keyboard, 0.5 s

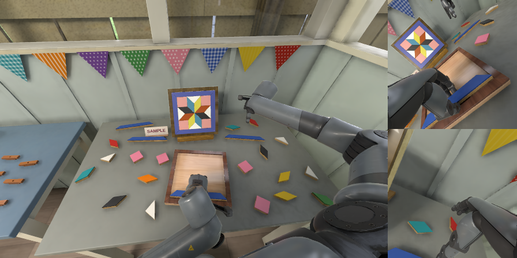R 292 494 634, 0 100 1, 23 -1 97, 96, tips 17 -13 122, 29 106 123, 6 107 125, -13 40 67. L 23 580 237, -4 100 1, -8 0 -100, 21, tips 17 -27 123, 25 -65 124, 6 -65 124, -13 -41 60. Base. Camera 625, 0 69 72, 100 0 0

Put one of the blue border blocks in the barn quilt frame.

L> f1 s3 x15 thumb -1 2 0 index 0 -1 1
